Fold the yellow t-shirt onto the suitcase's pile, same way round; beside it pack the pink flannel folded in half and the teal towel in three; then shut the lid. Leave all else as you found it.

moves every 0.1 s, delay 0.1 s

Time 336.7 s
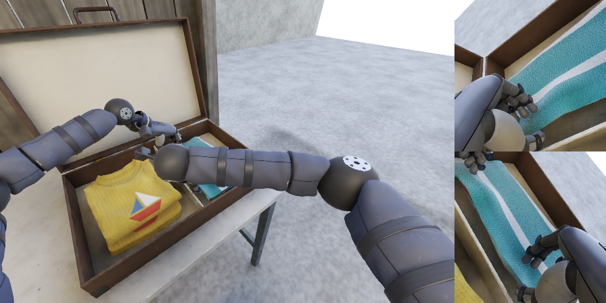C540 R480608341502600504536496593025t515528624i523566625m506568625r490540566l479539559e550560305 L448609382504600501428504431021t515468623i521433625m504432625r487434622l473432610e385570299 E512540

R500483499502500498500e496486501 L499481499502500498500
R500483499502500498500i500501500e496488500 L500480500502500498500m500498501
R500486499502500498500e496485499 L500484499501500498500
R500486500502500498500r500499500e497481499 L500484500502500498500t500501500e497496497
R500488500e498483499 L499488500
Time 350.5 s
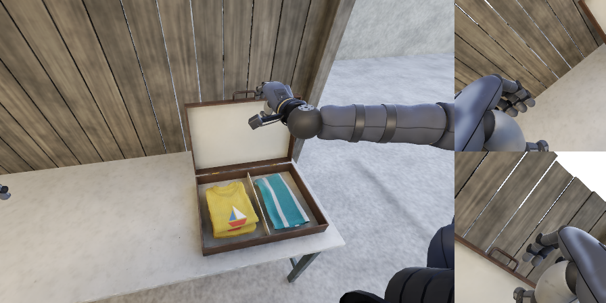C543 R525576391486574566484433572035t515522625i524571625m506572625r490540566l479539560e609542309 L393578292492597525512526404050t515485624i521421625m504421625r487421622l473419609e369549182 E483543

R497500538497501500500t500502500i500499500m500497500r500501500
R497501540497501499500t501511498i500495499m500494499r500500499
R496502541497501499500t500498501i501501501m500499501r500500501e477493517
R495503541496501499500e474493518
R494502540497501499500t499495501e473494517
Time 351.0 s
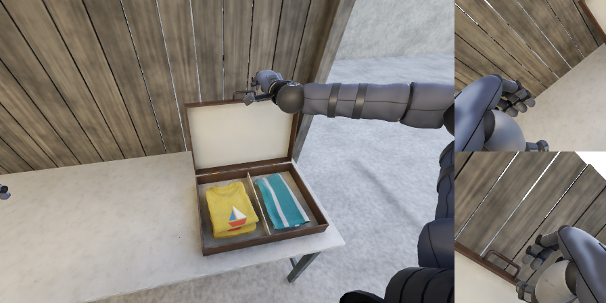C543 R523577411487578561485437576025t516528624i524568625m506568625r490540566l479539559e597539318 L393578292492597525512526404050t515485624i521421625m504421625r487421622l473419609e369549183 E483543

R493504539497500499500
R494506537
R494509534499500500500
R495513531499501500500
R495514529499501500500e471507513
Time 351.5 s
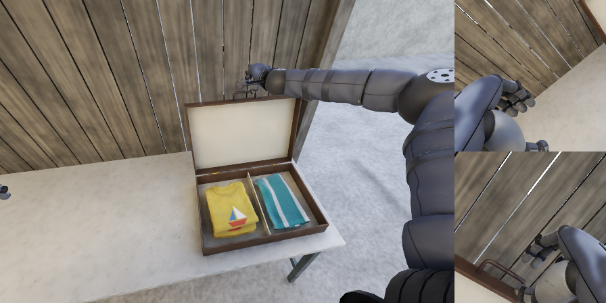C543 R520580431488581558484441579030t515525625i524569626m506569625r490540567l479539559e582540326 L393578292492597525512526404050t515485624i521421625m504421625r487421622l473419609e369549183 E483543

R495514526499500500500
R495512521
R498508512
R500502504500500500500
hold
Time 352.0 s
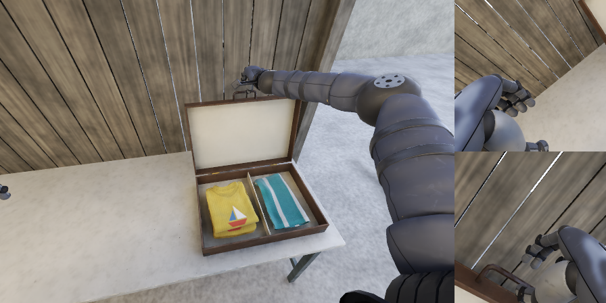C543 R518586442489582556484443580030t515524625i524569626m506569625r490540567l479539559e572544330 L393578292492597525512526404050t515485624i521421625m504421625r487421622l473419609e369549182 E483543

hold
hold
hold
R499506505
R499512509
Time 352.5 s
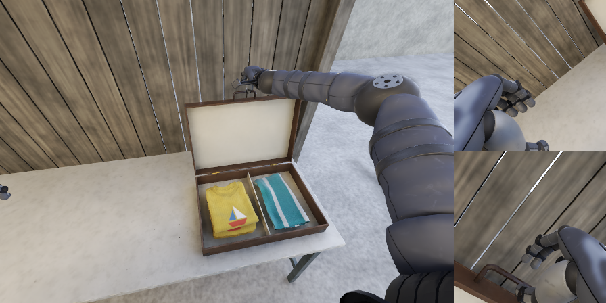C543 R518586442488582556484442580030t515524625i524569626m506569625r490540567l479539559e571544330 L393578292492597525512526404050t515485624i521421625m504421625r487421622l473419609e369549183 E483543

R498516512
R498517514
R498516513
R499513511
R500508506
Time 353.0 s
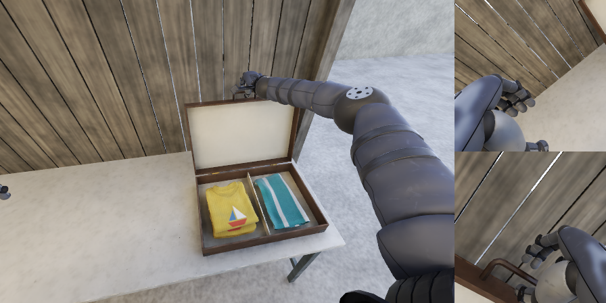C543 R517595448488582556484443580030t515524625i524569626m506569625r490540567l479539559e562552333 L393578292492597525512526404050t515485624i521421625m504421625r487421622l473419609e369549182 E483543

R500502502
hold
hold
Rt500505500i500494500m500496500
Rt500506500m500495500
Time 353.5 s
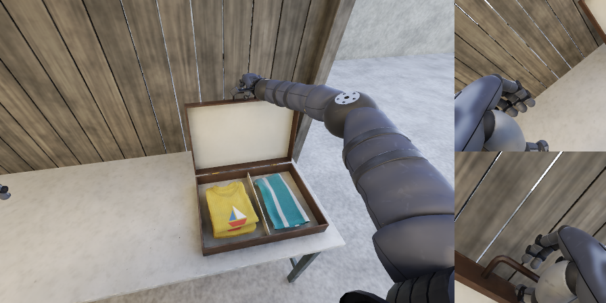C543 R517596450488582556484442580028t515525625i524568626m506568625r490540567l479539559e560552333 L393578292492597525512526404050t515485624i521421625m504421625r487421622l473419609e369549183 E483543

Rt500506500i500493500m500495500
Rt500505500i500493500m500495500
Rt500504500i500493500m500495500
Rt500505500i500493500m500495500
Rt500505500i500493500m500495500
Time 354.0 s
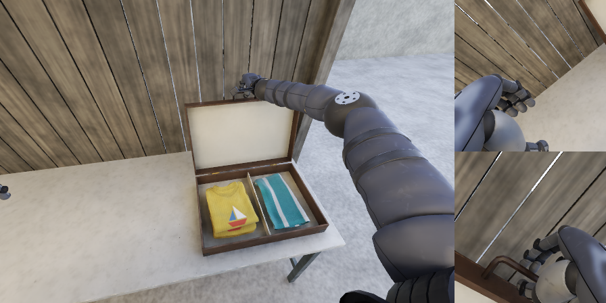C543 R517596450488582556484442580012t515533625i524558626m506561625r490540567l479539559e561552333 L393578292492597525512526404050t515485624i521421625m504421625r487421622l473419609e369549183 E483543

Rt500505500i500493499m500495500
Rt500501500m500495500
Rm500495500
Rt500503499m500499499
Rt501519494i497492497m500494496r500500498l500500499
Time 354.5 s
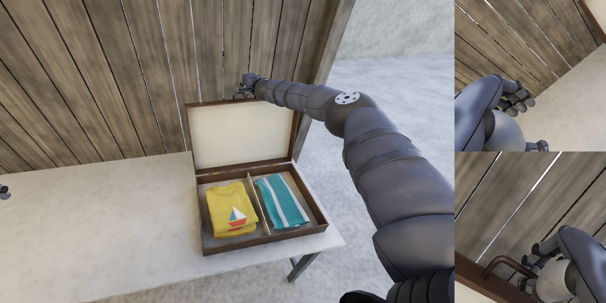C543 R517596450488582556484442580002t515535625i525552626m506553625r490540567l479539559e561552333 L393578292492597525512526404050t515485624i521421625m504421625r487421622l473419609e369549182 E483543

Rt504533485i495485493m499488492r500500497l501500498
Rt506541477i494480490m499484490l501501497
Rt506538478i494479489r500500497
Rt505535479r500500497l501500497
Rt505534480m500489493l500500498
